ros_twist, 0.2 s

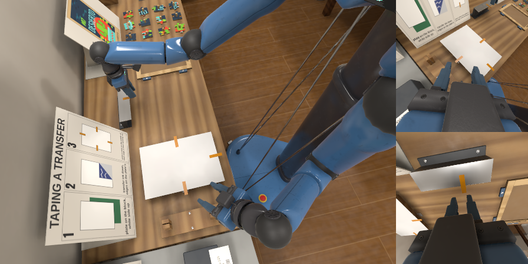R 640 -279 101, -15 2 -99, 6 -100 -3, 24. L 407 223 197, 51 -57 -64, -75 -67 0, 50. Base. Camera 427 371 883, -3 -46 -89, -98 18 -6

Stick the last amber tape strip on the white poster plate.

right_twist: {linear: {x: 0.013, y: -0.023, z: -0.002}, angular: {x: -0.11, y: 0.05, z: -0.11}}
right_gripper: {position: 0.024}
left_twist: {linear: {x: 0.000, y: 0.000, z: 0.000}, angular: {x: 0.00, y: 0.00, z: 0.00}}
left_gripper: {position: 0.050}
cmd_vel: {linear: {x: 0.000, y: 0.000}, angular: {z: 0.00}}
